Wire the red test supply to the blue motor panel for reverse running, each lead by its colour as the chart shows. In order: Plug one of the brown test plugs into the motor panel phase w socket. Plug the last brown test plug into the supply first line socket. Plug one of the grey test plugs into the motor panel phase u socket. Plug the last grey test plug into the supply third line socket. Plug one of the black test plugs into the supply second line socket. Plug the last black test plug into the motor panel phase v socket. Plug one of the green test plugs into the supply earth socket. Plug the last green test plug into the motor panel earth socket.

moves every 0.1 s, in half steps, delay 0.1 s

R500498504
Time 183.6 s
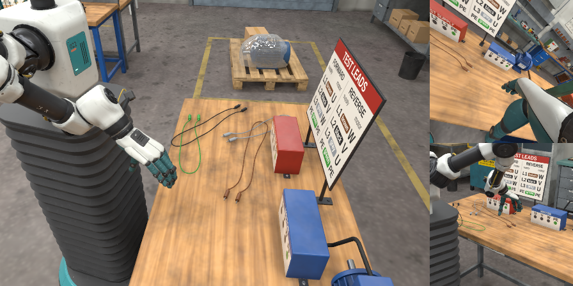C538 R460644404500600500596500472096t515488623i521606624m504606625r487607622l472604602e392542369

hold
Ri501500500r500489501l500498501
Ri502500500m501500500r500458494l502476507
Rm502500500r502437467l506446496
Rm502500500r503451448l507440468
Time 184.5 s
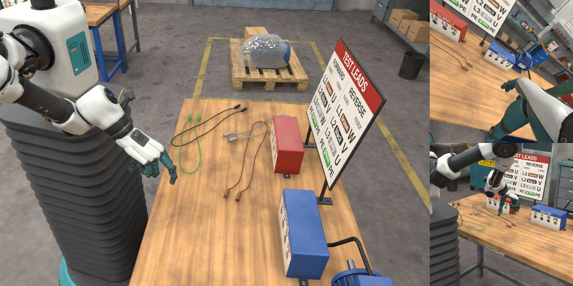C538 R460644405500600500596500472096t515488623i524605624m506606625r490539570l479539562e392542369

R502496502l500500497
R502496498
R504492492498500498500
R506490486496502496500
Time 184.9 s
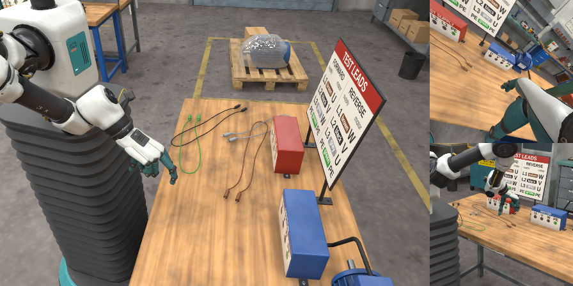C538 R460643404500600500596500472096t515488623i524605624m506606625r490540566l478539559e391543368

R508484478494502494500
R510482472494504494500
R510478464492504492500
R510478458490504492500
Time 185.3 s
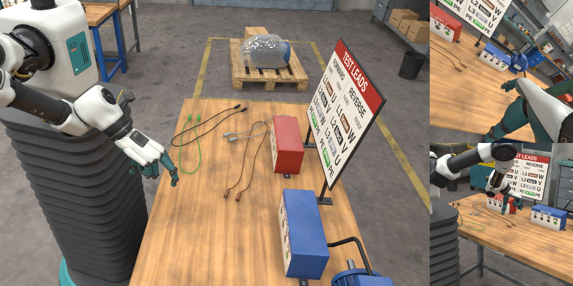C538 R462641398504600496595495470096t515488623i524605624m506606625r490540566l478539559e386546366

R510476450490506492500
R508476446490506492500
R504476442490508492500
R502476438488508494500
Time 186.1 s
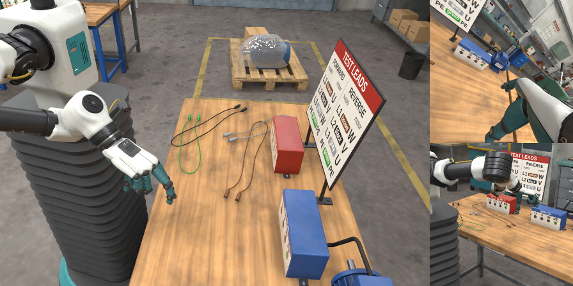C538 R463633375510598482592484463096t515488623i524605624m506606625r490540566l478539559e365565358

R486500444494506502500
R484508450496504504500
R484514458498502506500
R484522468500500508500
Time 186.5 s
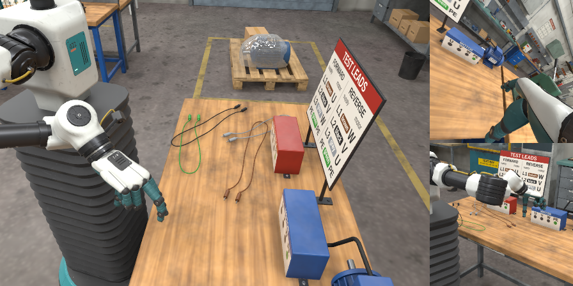C538 R459635365508598480591485461096t515488623i524605624m506606625r490540566l478539559e356584358

R488526476502498510500
R490530484504494510500e492618522
R496530492504490510500e500624530
R500532500506488510500e510634538
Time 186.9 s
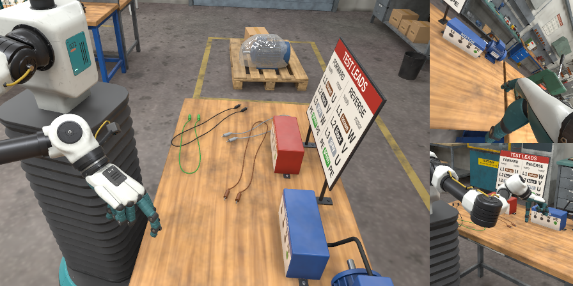C538 R456640361502598483593492464096t515488623i524605624m506606625r490540566l478539559e354605362

R506530510506484510500
R512532520508482510500
R516530528508478510500
R522530536510474508500
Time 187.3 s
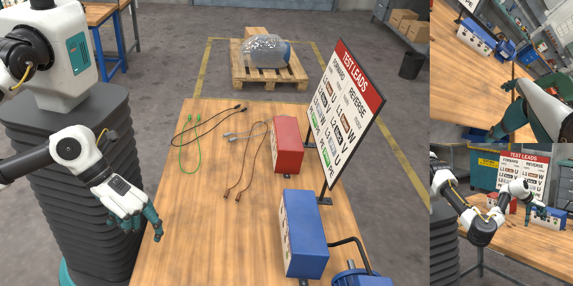C538 R458647363498599488597499474096t515488623i524605624m506606625r490540566l478539559e360626370

R524524542510472506500
R528520548510470504500
R530516552508470504500
R532512554508468502500
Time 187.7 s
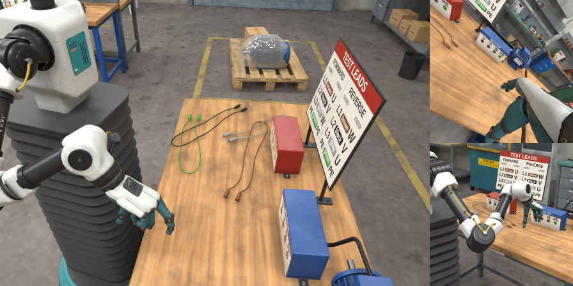C538 R462651371496600493600503493096t515488623i524605624m506606625r490540566l478539559e369639379

R532510554508470500500
R530504552508470498500
R528502550506472498500
R526498546504476498500
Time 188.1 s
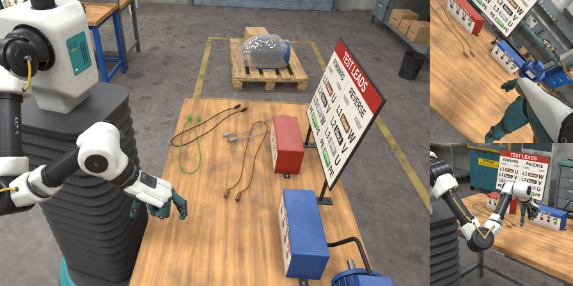C538 R468653381497600497599503513096t515488623i524605624m506606625r490540566l478539559e379646387

R522498542504478498500
R518496536504482496500
R514494530504484496500
R510494522502490498500
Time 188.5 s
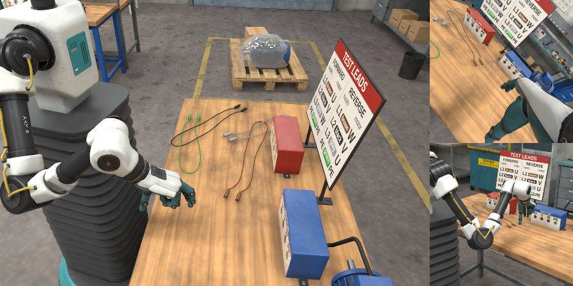C538 R472653388499600500597501525096t515488623i524605624m506606625r490540566l478539559e385649392

R508496514500494498500
R504498508500498500500
hold
hold
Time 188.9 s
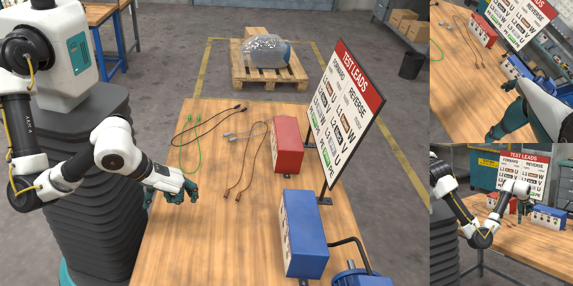C538 R473653389500600500596500528096t515488623i524605624m506606625r490540566l478539559e387650394

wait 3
R500494504
hold
R500494504
R500496504
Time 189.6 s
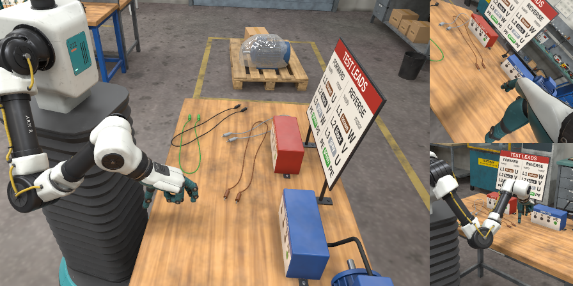C538 R473652389500600500596500528096t515488623i524605624m506606625r490540566l478539559e387650394

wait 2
R490502490500490500500t500510501i500486501m500489500
R478506476500478500500t500512501i500485501m500488500
R458516452500462500500t500514501i500488500m500488500
R444520438500452500500t500512500i500489500m500488500
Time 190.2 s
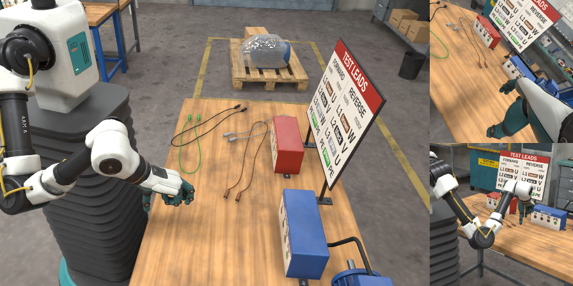C538 R469654385500600500592501539077t515500624i524590625m506594625r490540566l478539559e379644385

R430526426500442500500t500512500i500488500m500488500
R420528422500434500500t500512500i500488500m500488500
R412530420502428498500t500511500i500488500m500488500
R410528424502428498500t500510500i500488500m500488500
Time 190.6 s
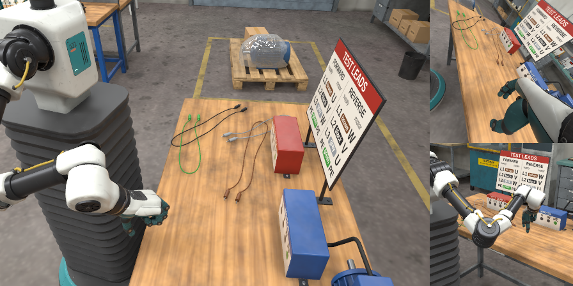C538 R455660371499600499569501572047t515515625i524575626m506579625r490540566l478539559e364622367

R404530426502426498500t500509500i500494500m500489500
R398532432500424500500t500508500i500496500m500495500
R392534436500422500500t500503500m500497500
R388534442500420502500t500500499
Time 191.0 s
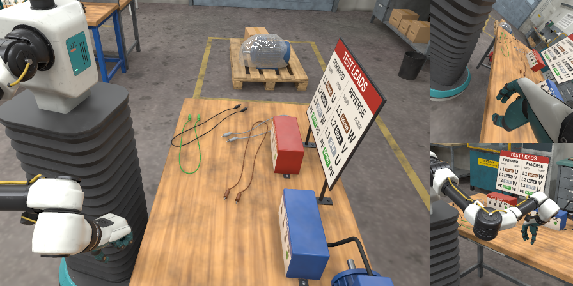C538 R437666357501600500528500596029t515525625i524568626m506569625r490540566l478539559e360613363

R386534448500422502500t500504499i500497499m500496499r500500499
R388532456500426502500t500501500i500499500m500499500r500501500
R404526468498438502500t500504499i500498499m500498499r500500499
R428518478498454502500t500500501i500502500m500501500r500500501
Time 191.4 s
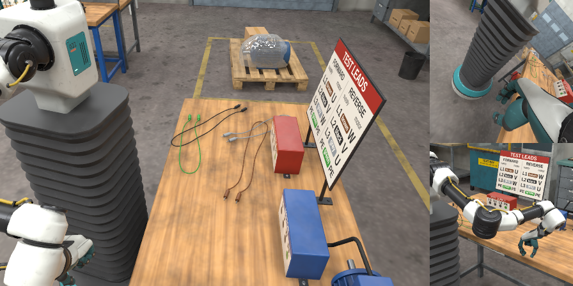C538 R417672348501600500482500598024t515526624i524565625m506566625r490540566l478539559e357609363

R458510490498474502500
hold
hold
hold
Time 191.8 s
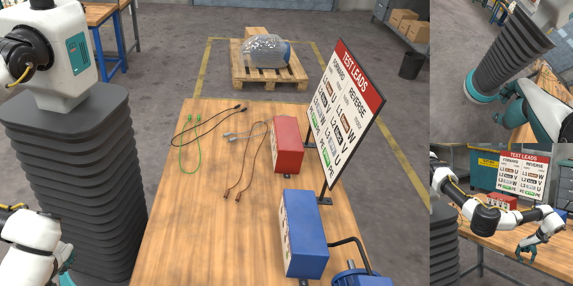C538 R412674347501600500471500596026t515526625i524567625m506567625r490540566l478539559e356608362

hold
B500500503
B500501510
B501501520
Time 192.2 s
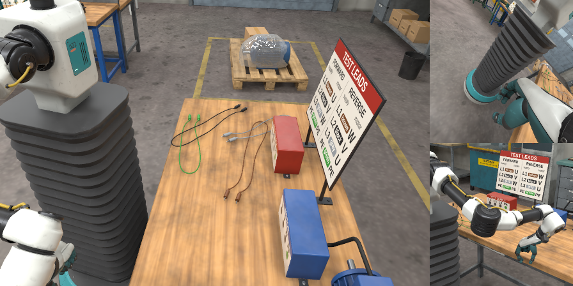C538 R413674347501600500470500595026t515526625i524567625m506567625r490540566l478539559e357608362

B501502531
B501502540
B501503550
B501503559
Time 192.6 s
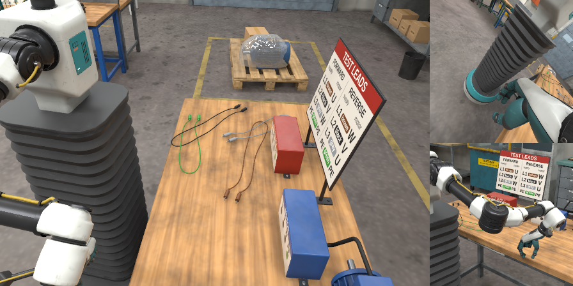C538 R428674352501600500460500592026t515526625i524567625m506567625r490540566l478539559e371608361

B501504566
B502504572
B502504577
B502504581
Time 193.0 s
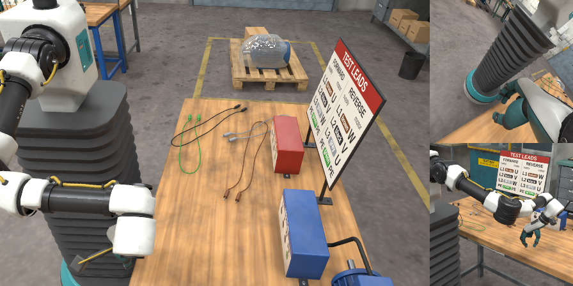C538 R455674365501600500443500582026t515526625i524567625m506567625r490540566l478539559e397608362

B502505585
R498496502 B502505586
B502505587
B502505585
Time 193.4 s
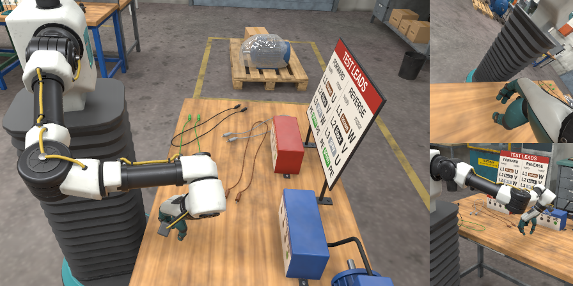C538 R482674388500600500425500566026t515526625i524567625m506567625r490540566l478539559e427608371

B501504582
B501504577
B501504572
B502504566
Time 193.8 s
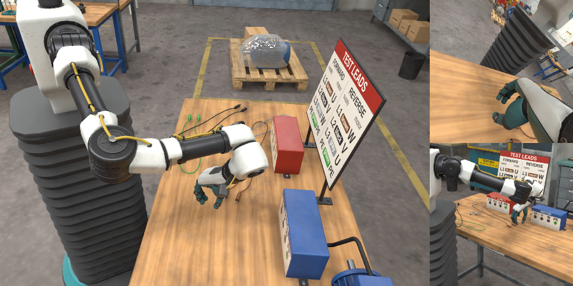C538 R502674413500600500412500547026t515526625i524567625m506567625r490540566l478539559e451608385

B502503559
B501503550
B501502541
B501502531
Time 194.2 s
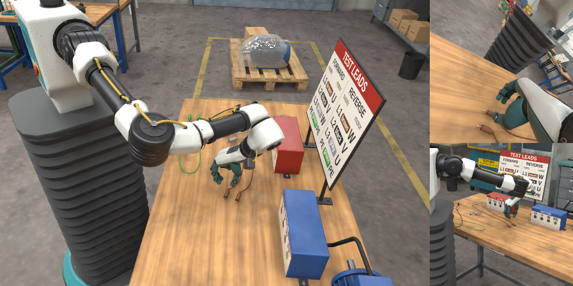C538 R512674433500600500406500534026t515526625i524567625m506567625r490540566l478539559e466608397

B501501520
B500501510
hold
hold
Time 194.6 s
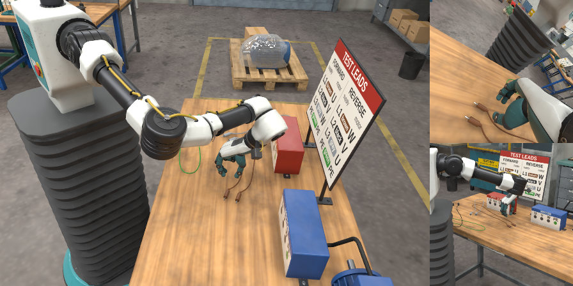C538 R514674439500600500405500530026t515526625i524567625m506567625r490540566l478539559e470608401

hold
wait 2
R498498502
Re496510506
Re494512510
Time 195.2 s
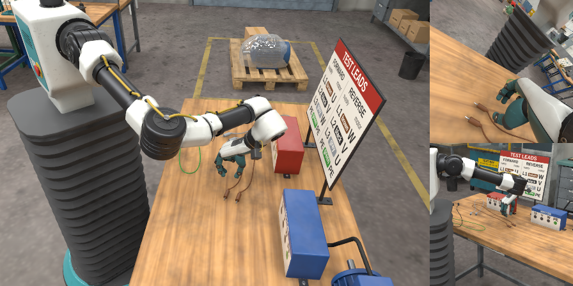C538 R514674438500600500405500530026t515526625i524567625m506567625r490540566l478539559e469608401

Re492510514
Re492510514
R498496502
R498498502
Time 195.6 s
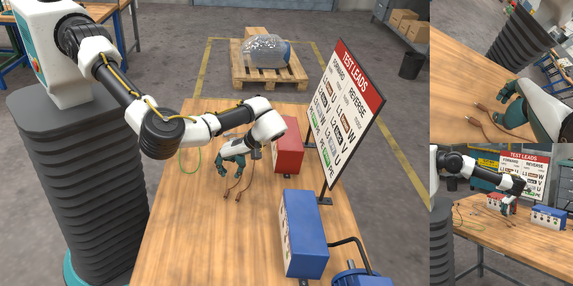C538 R514674438500600501405500530026t515526625i524567625m506567625r490540566l478539559e468609403

hold
hold
hold
hold
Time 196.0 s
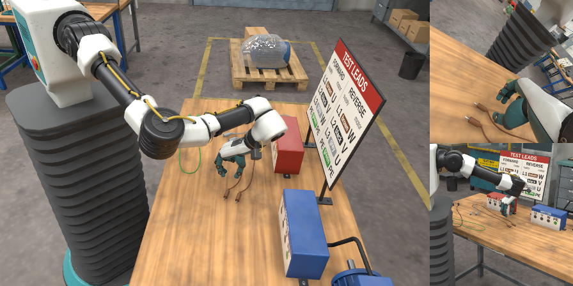C538 R514674438500600500405500530026t515526625i524567625m506567625r490540566l478539559e468609403

R496506498
R492520494
R490538488
R488550486498502500500
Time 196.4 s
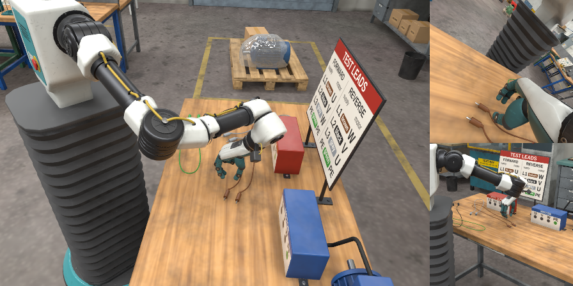C538 R513678437500600500405500530026t515526625i524567625m506567625r490540566l478539559e467611403

R490554488
R492554492
R494544496
R496536498
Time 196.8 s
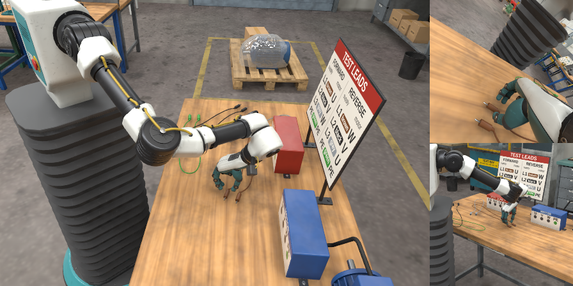C538 R512688435500600500405500531026t515526625i524567625m506567625r490540566l478539559e465619406

R498524500
R498514502
hold
hold
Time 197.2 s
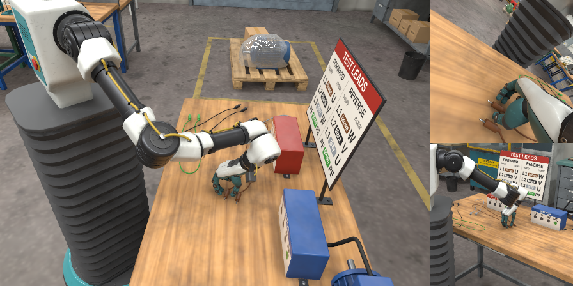C538 R512692435500600500405501531026t515526625i524567625m506567625r490540566l478539559e464622409

hold
Rt500507499i500496500m500496500
hold
Ri500496500m500496500
Rt500504500i500496500m500496500
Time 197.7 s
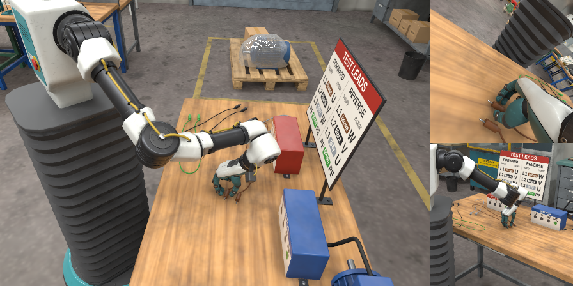C538 R512692435501600500405501531017t515532624i524564625m506563625r490540566l478539559e464622409

R498498502i500496500m500496500
Rt500503500i500496500m500496500
Rt500505500i500496500m500495500
Rt500501500i500499500m501500500
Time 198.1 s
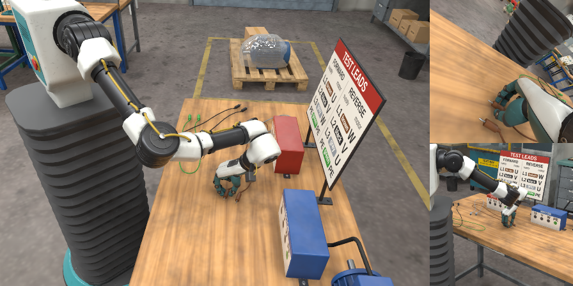C538 R512692435501600499405501531011t515533625i524559626m506559626r490540566l478539559e464622409

Rt500506498i499498499m500499499r500500499
Rt501510496i499496498m500496497r500500497l501501498
Rt501514495i499495498m499494497l501501497
Rt501512496r500500497
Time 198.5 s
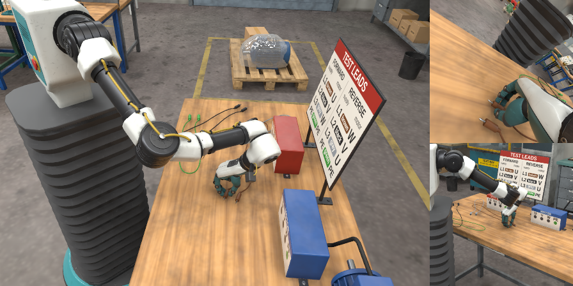C538 R512692435500600500405501531009t515535624i524559625m506559625r490540564l479539557e464622409

R498490502i499494498r500500497l501500498
R498476502r500500497l500500498
R498448500r500500497l500500498
R498418500
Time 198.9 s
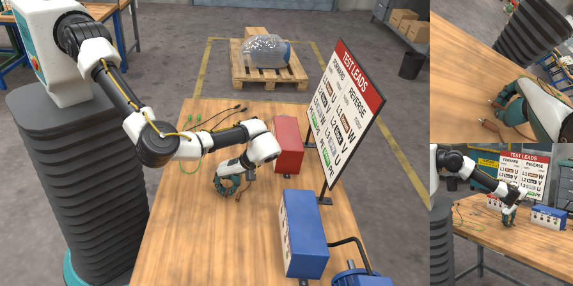C538 R512688435500600500405501531009t515535624i524559625m506559625r490540561l479540555e464619406

R498406500r500500497l500501498
R498418502
R498446502
Rr500501498l500501498
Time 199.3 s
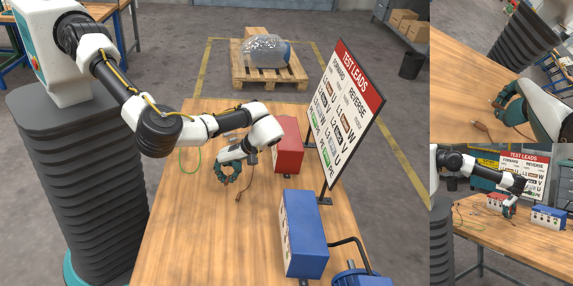C538 R512674435501600499405501531009t515535624i524559625m506559625r490540558l479541553e468603399

R498490502
hold
Rr499502499
B500500499
B500501489
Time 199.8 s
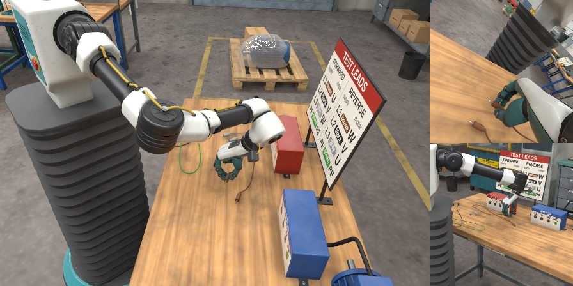C538 R512673435500600500405501531009t515535624i524559625m506559625r490542556l478541551e468602399

B500501472
B501502457
B501502452
B501502460
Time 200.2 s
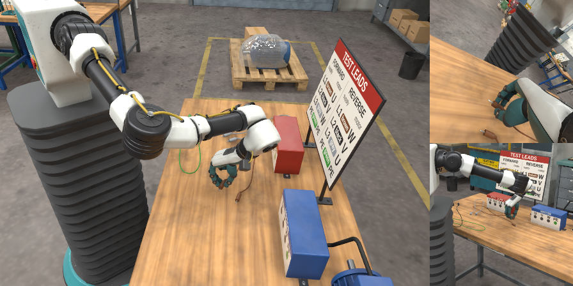C538 R505673423500600500409500541009t515535624i524559625m506559625r490542556l478541551e458602392

B500501478
hold
hold
hold
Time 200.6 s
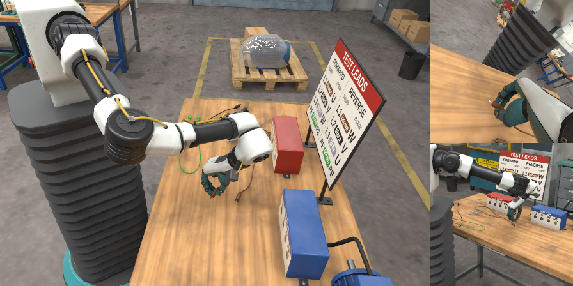C538 R502673419500600500410501544009t515535624i524559625m506559625r490542556l478541551e454602389

hold
hold
R506496506498512500500
R518496512496526502500
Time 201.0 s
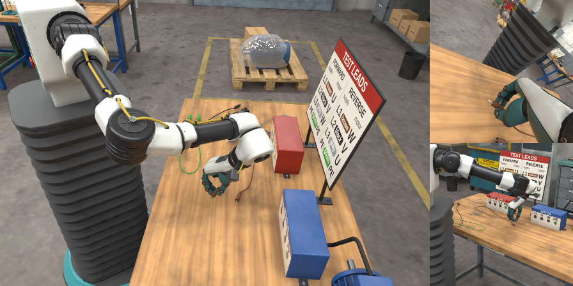C538 R503673419500600499411501546009t515535624i524559625m506559625r490542556l478541551e454602389

R536494520494548504500
R548494528492566504500
R554494534492576504500
R554496538492580504500
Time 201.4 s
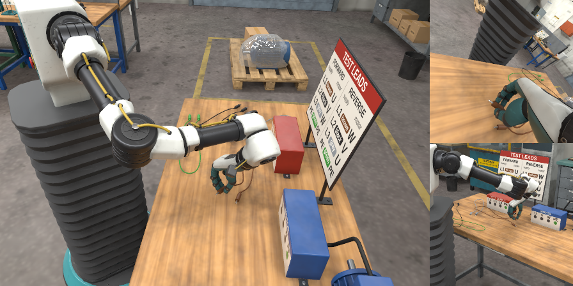C538 R511673423496600495434501575009t515535624i524559625m506559625r490542556l478541551e456608393

R552496540494580504500
R550496542494580504500
R544496544496580502500
R540498548494580500500
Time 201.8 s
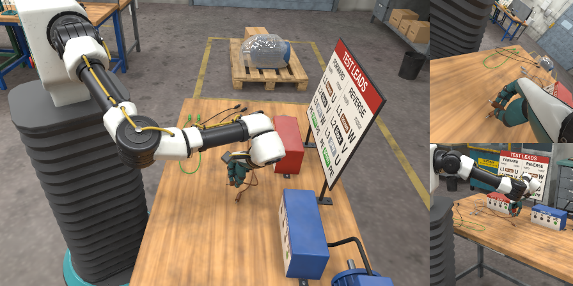C538 R520673430490599495479503598009t515535624i524559625m506559625r490542556l478541551e457609395

R536498550494580496500
R532500556492580494500
R524500556492576494500
R518500556492572494500
